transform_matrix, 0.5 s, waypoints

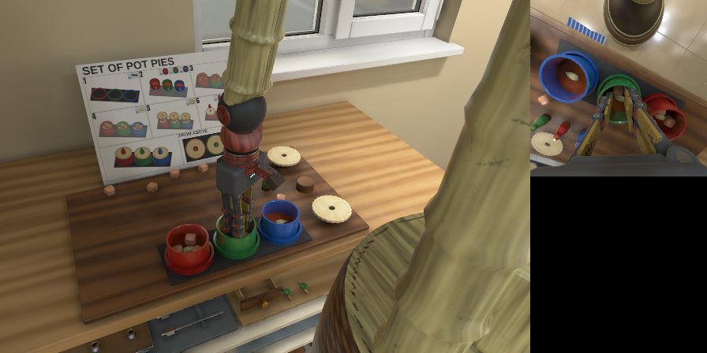R 467 148 63, 0 -1 -100, -57 82 -1, 24. Base. Camera -113 337 651, 74 -31 -59, -34 -94 6
matrix: -0.821 -0.570 0.004 0.467 -0.570 0.821 -0.006 0.148 0.000 -0.008 -1.000 0.063; gripper: 0.024
base: 0.000 0.000 0.000

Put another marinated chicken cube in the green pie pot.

matrix: -0.824 -0.567 0.005 0.466 -0.567 0.824 -0.006 0.147 0.000 -0.008 -1.000 0.098
